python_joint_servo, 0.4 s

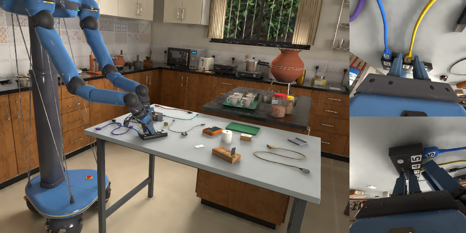R joints 3 25 66 29 -70 -59, 663 -145 40, 37 44 -82, -78 63 -2, 12. L joints -28 34 51 5 -63 -13, 627 -101 24, 30 -25 -92, 64 77 0, 31. Torso joints 705. Base. Camera 1100 -1440 556, -23 93 -30, 96 26 6
right.servo_j([0.054, 0.432, 1.146, 0.507, -1.225, -1.035])
right.gripper.move(0.012)
left.servo_j([-0.496, 0.599, 0.892, 0.089, -1.099, -0.224])
left.gripper.move(0.031)
torso.move(0.705)
base.move(0.000, 0.000, 0.000)

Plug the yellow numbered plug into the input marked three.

right.servo_j([0.048, 0.432, 1.154, 0.495, -1.247, -1.020])
left.servo_j([-0.495, 0.593, 0.908, 0.089, -1.108, -0.224])
